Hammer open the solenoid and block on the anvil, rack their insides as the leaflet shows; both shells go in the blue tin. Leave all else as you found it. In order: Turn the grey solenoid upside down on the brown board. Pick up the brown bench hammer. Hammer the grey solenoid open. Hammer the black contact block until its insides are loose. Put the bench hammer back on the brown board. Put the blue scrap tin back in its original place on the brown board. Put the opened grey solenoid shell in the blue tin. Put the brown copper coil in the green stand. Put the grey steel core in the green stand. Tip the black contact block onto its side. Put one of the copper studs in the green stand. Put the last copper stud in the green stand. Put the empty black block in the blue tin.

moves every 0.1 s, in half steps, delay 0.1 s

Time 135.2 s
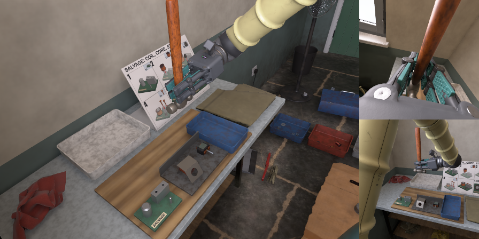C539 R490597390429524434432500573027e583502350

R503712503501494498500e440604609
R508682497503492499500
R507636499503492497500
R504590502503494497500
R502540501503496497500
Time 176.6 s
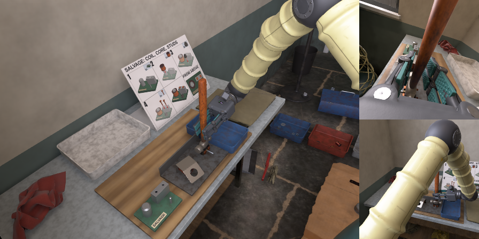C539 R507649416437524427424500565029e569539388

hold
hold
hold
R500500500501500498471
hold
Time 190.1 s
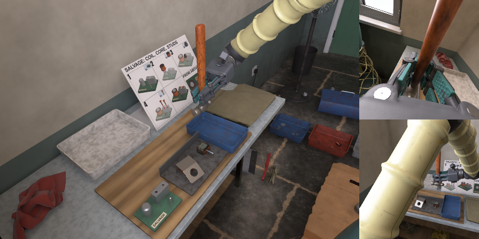C539 R506606415441527424421501562017e585520377

R496392498497496501500
R498444499497498503500
hold
hold
hold
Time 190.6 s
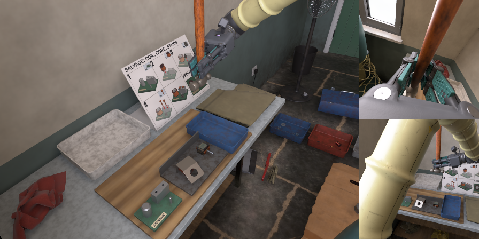C539 R505587415442526422420500560017e589511368

hold
hold
R500608500500500500514
R500720500500500500511e456584583
R499754506498502499500e455610600
R506716507500506500500e466604586
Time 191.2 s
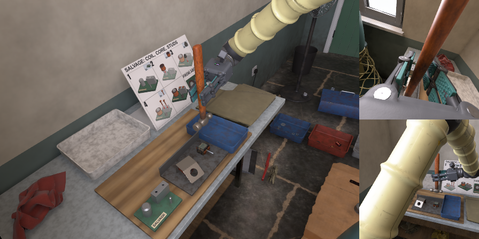C539 R505617415442525422420500560029e584520377

R512664499503508499500e475586565
R507612499503508499500
R503568503501508498500
R503528503
hold
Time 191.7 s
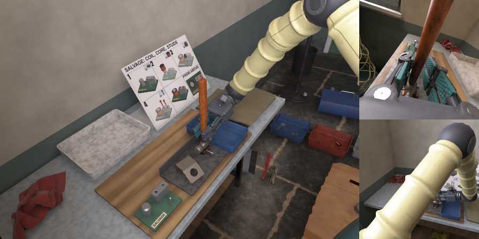C539 R507651416438524426423501564029e579542394

R499498497503500499500
hold
R500498500500500500471
hold
hold
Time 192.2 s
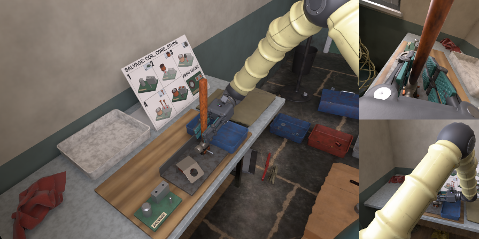C539 R507651416438525426424501565025e578542394

hold
hold
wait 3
R500458500
R499408502
R497350501
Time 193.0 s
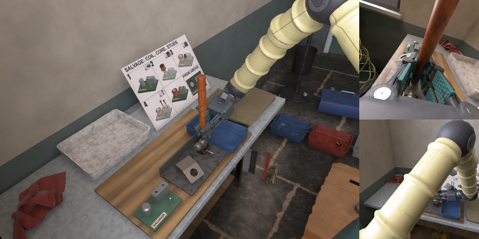C539 R507648416437525426424501565018e579540393

R496310498e540402426
R497292501499498502500e549404421
R498298504e544420428
R498342504e533444447
R497390503e524466467
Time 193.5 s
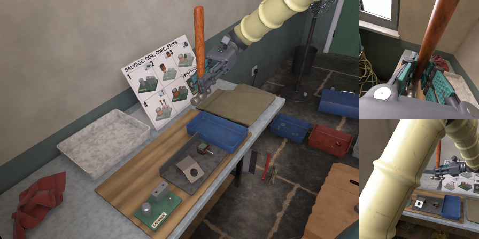C539 R507595416438526426423500564018e588515373

R497446501
R499484502
R500498500
hold
hold
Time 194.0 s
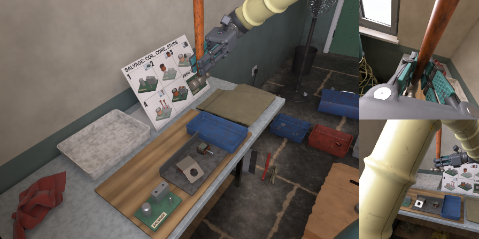C539 R506585417438525426423500564018e592510368

hold
R500610500500500500514
R500720500500500500511e454586587
R498756504e452610601
R503726499e455610590
